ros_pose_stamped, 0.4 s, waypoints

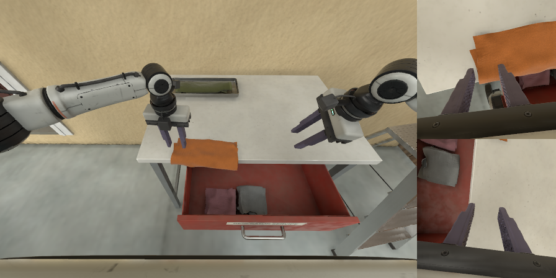R 468 -290 922, 26 17 -95, 97 -3 26, 44. L 495 118 854, 0 -3 -100, -11 -99 3, 45. Base. Head 0 52. Camera 145 0 1328, 62 0 -79, 0 -100 0
right_pose: {position: {x: 0.4681, y: -0.2904, z: 0.9223}, orientation: {x: 0.700, y: 0.696, z: 0.155, w: 0.031}}
right_gripper: {position: 0.0443}
left_pose: {position: {x: 0.4952, y: 0.1181, z: 0.8537}, orientation: {x: 0.998, y: -0.056, z: 0.000, w: 0.015}}
left_gripper: {position: 0.0445}
base: {forward: 0.0000, left: 0.0000, turn_left: 0.000}
head: {pan: 0.002, tilt: 0.907}

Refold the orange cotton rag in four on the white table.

right_pose: {position: {x: 0.4683, y: -0.2901, z: 0.9223}, orientation: {x: 0.700, y: 0.696, z: 0.155, w: 0.031}}
left_pose: {position: {x: 0.4915, y: 0.1195, z: 0.8511}, orientation: {x: 1.000, y: -0.003, z: 0.000, w: 0.020}}
base: {forward: -0.0001, left: 0.0000, turn_left: 0.000}
head: {pan: 0.002, tilt: 0.908}
